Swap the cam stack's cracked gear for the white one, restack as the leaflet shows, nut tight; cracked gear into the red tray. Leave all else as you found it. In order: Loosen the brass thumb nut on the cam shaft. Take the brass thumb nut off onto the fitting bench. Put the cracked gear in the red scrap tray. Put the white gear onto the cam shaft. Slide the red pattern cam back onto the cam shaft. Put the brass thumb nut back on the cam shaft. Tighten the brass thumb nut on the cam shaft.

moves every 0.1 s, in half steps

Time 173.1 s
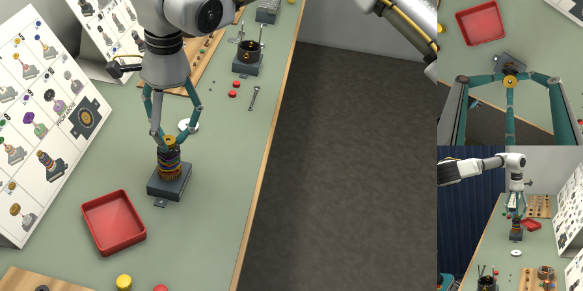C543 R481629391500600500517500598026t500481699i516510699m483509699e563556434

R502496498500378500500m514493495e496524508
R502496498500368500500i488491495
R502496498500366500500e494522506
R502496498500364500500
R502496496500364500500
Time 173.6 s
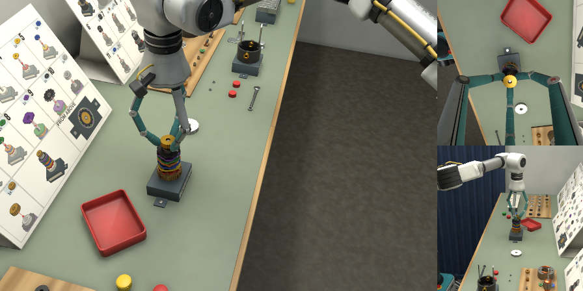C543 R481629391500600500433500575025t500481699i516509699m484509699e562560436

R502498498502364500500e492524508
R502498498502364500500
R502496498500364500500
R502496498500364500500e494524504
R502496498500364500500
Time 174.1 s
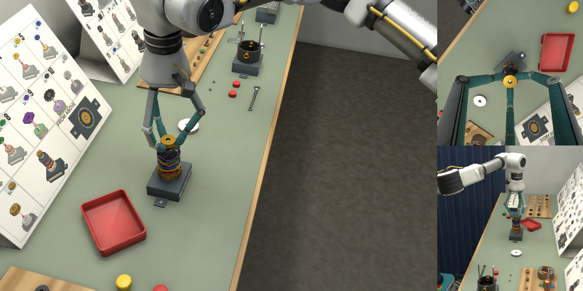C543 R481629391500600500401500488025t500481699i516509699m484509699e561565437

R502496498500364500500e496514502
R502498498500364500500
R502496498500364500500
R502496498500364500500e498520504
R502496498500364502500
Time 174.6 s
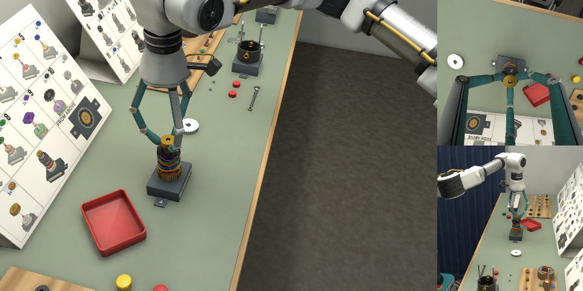C543 R481629391500600500453500411025t500481699i516510699m484510699e560569437

R502496498502364502500
R502498498502364500500t500510497i487489495m514492495e496520502
R500498498502364500500m515492495
R500496498500364500500t500511496i485488494m516491494e496512500
R502496498500364500500t500512496i484488494m517491494
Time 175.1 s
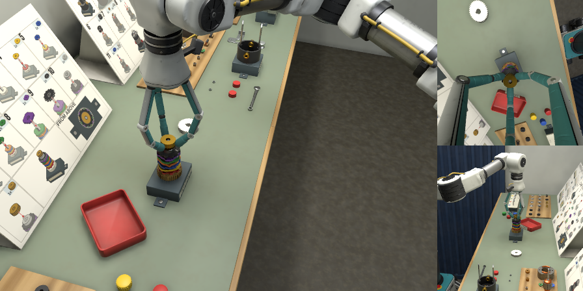C543 R481629391500600500546500411025t500481698i516509699m484510699e559572438

R502496498500364500500i484488493m517490494
R502496498500362500500t500512496
R502496498500362500500e498516502
R500496498500364502500
R502496498500366502500t500513496m518490493
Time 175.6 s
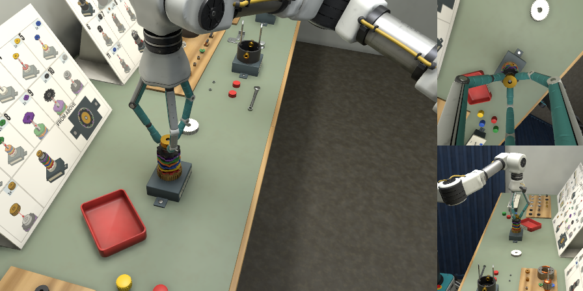C543 R482629391500600500599500488025t500481698i516509699m484509699e559575438

R502496496500380500500i484488493m519490493e498510500
R502496496502400500500
R500496496502434500500
hold
R502496498500486500500
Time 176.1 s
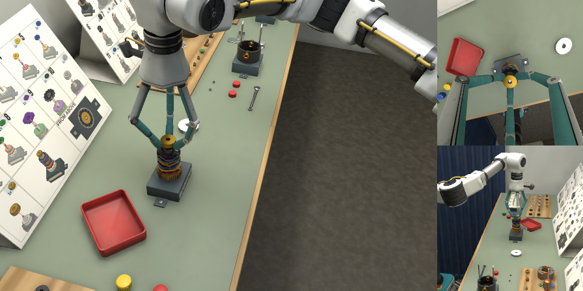C543 R481629391500600500588500548025t500481698i516509699m484509699e558577437

hold
hold
hold
R502496498500508500500t500507498i492494497m509495497
R500496498500520500500t500501500i499500500m500500501
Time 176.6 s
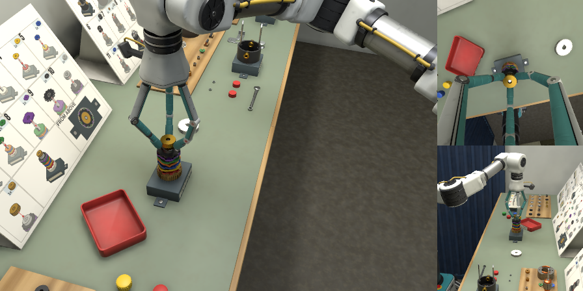C543 R482629391500600500587500549025t500481698i516509699m484510699e558577438

R500496498500544500500t500499500i501501500m499500500
R500498496500572500500t500499500i501501500m499501500
R502498496500600500500t500498500i501501500m499500499e504494502
R502498496500620500500i501501500
R502498498502632500500e504484500
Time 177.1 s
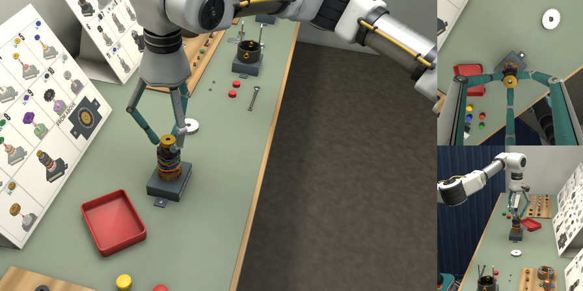C543 R481629391500600500600500491031t500478699i518510699m482511699e558576438

R502498498502638500500t500501500
R502496496500640500500t500499500i502501500m498501500
R502498496500640500500t500499500e504486500
R500496498500640500500
R500496498500640500500t500499500i501501500
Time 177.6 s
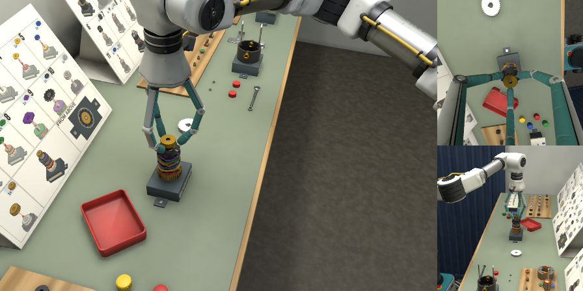C543 R481629391500600500547500412034t500477699i520511699m480512699e559572438

R502498496500640500500e504488500
R502498496500638500500t500499501
R502498498500638500500e504482498
R502498498500640500500
R500498498500640500500m499500501
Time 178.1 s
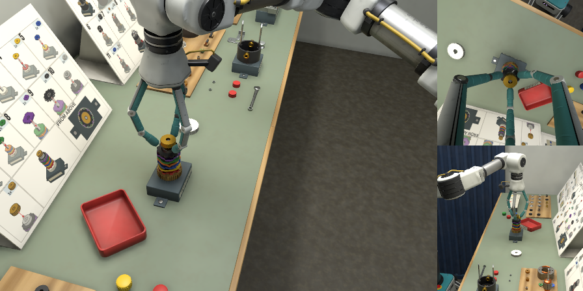C543 R481629391500600500453500412036t500476700i521512699m480512699e560569437

R500496498500640500500e504484498
R502496498500640500500
R502496496500640500500e504478496
R502498496500640500500
R500498496500640500500
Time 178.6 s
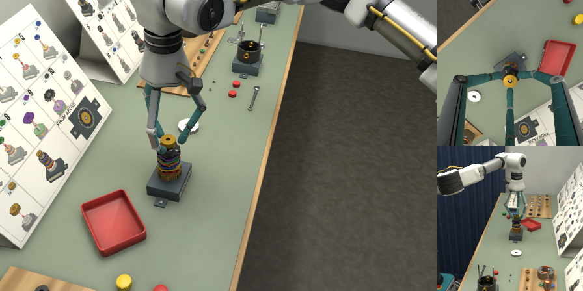C543 R481629391500600500400500492036t500476700i521512699m479512700e561565437

R502498498500640500500e504482496
R502496498500640500500
R502496498500640500500e504476494
R502498496500640500500
R500498496500640500500
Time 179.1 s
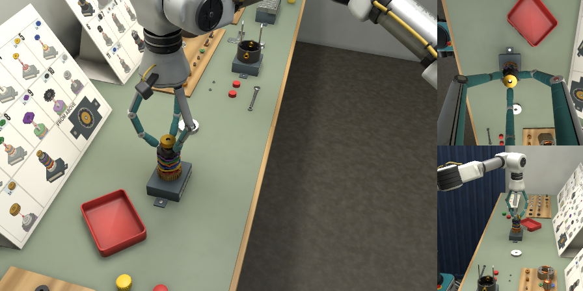C543 R481629391500600500439500579036t500476700i521512699m479512700e562560436

R502498496500640500500e504480494
R502496498500640500500
R500496498500636500500e506474492
R500496498500622500500
R502496498500602500500
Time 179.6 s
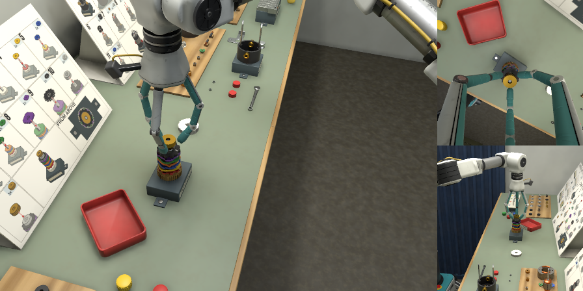C543 R481629391500600500528500596036t500476700i521512699m479512700e563555434

R502498496502568500500
hold
hold
hold
hold
R502498498
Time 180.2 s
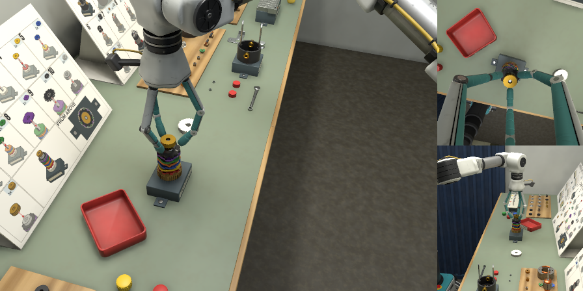C543 R481629391500600500548500588036t500476700i521512699m479512700e563554433

R502498498500496500500t500506500i496498501m505497500
R502498498500490500500
R502498498500484500500i496498500
R502498498500478500500t500504498i496497498m505497498
R502498498500460500500t500508497i491494496m511494496
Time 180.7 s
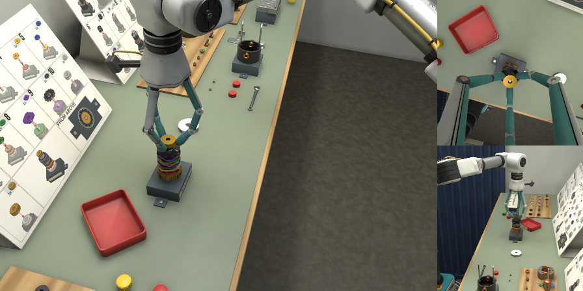C543 R481629391500600500539500592027t500480699i517510699m483509700e563554434

R502496498500432500500t500508497e500514506
R502496498500406500500t500511497i488493496m514493495
R502496498500384500500t500512496i487492495m515493494e498522508
R502496498500372502500
R502496498500366502500e494524508
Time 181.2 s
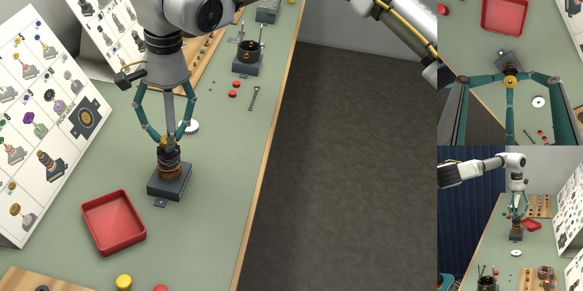C543 R482629391500600500478500598025t500482699i516510699m484509699e562558435

R502496498500364500500
R500496498500364500500i486491495m516493495
R500496498500362500500t500513496i485490494m517492494e494526506
R500496498500362500500
R502496498500362500500t500514496i484490494m518491494
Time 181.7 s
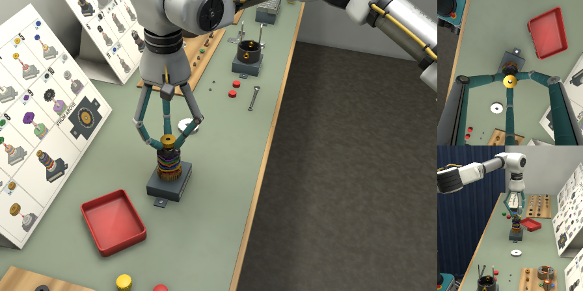C543 R482629391500600500407500537025t500482699i517509699m484509699e562563436

R500496498500364500500t500512497i486491495m516492495e496518504
R500496498500364500500
R502496498502364500500t500510497i488492495m514494495
R502496496502362500500
R502496496500362500500i487493495m513493495e494520502
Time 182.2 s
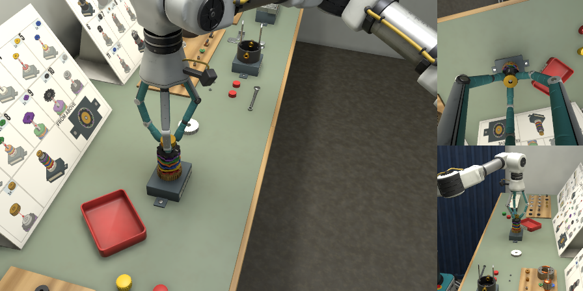C543 R481629391500600500417500445025t500482699i517509699m484509699e561567437

R502496496500362500500
R502496498500362500500
R502496498500362500500e496518502
R500496498500362500500
R502496496500364500500
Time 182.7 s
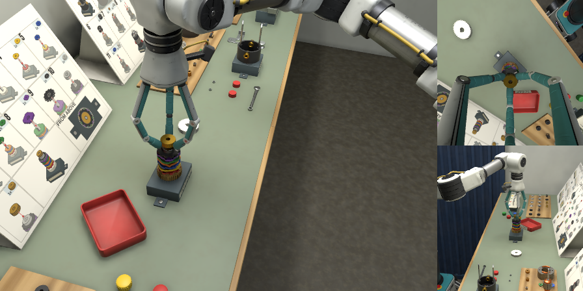C543 R481629391500600500499500400025t500482699i516510699m483509699e560570437

R502496496500364500500e498516502
R502496496500364500500i488491496m515493495
R502496496500362502500
R502496496500362502500e498514502
R502496498500362500500
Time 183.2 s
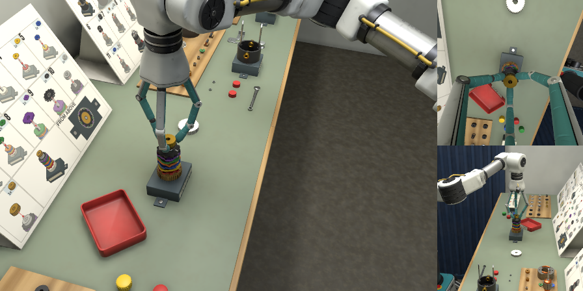C543 R481629391500600500587500451025t500482699i516510699m483509699e559574438

R502496498502362500500
R502496498502362500500
R502496498500372500500m516493494e500512502
R502496498500388500500
R502496498500416500500t500512497i487491495m517493494
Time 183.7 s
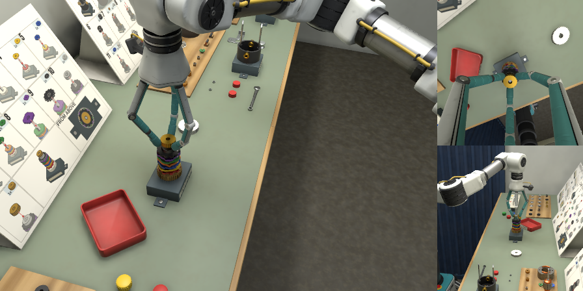C543 R481629391500600500595500531025t500482699i516510699m483509699e558576438

R502496498500450502500t500513496i485490494m519492493
Rt500515495i483489493m521491492
Ri482489493m521490492
R502496498500498500500
hold
hold
